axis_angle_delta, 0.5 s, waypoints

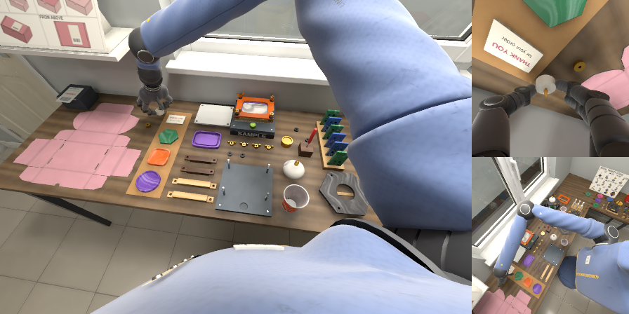R 854 222 69, 38 25 -89, -32 94 13, 42, tips 0 -37 179, 15 18 178, -15 39 178. Base. Camera 127 -16 647, 55 -11 -83, -19 -98 0

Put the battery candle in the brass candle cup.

position: -7.7 -1.6 4.6; rotation: -0.07 0.08 -0.99 34.1; gripper: 2.7; thumb: 0.0 0.3 0.0; index: -0.1 -0.4 -0.1; middle: 0.0 0.0 0.0
base: 0.0 0.0 0.0
